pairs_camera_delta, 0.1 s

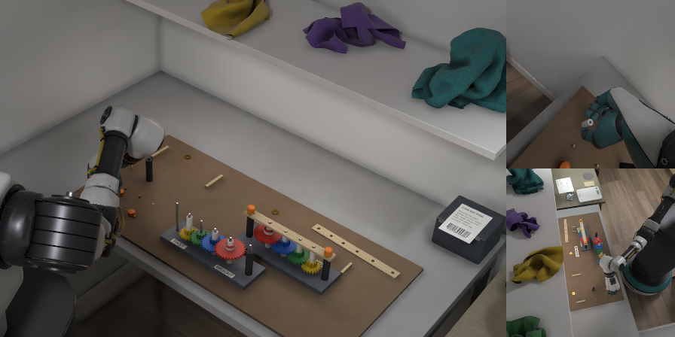R -339 58 1952, -5 80 59, -87 -33 36, 21, tips 15 29 124, 21 65 126, 4 65 126, -13 65 121, -27 67 109. Base. Camera 1263, 5 -80 -60

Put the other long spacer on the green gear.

position x=+0 y=+2 z=+2 rotation rx=+0.1 ry=+0.0 rz=+0.0 index index_x=+0 index_y=+0 index_z=+0 middle middle_x=+0 middle_y=+0 middle_z=+0 ring ring_x=+0 ring_y=-1 ring_z=+0 little little_x=+0 little_y=+0 little_z=+0
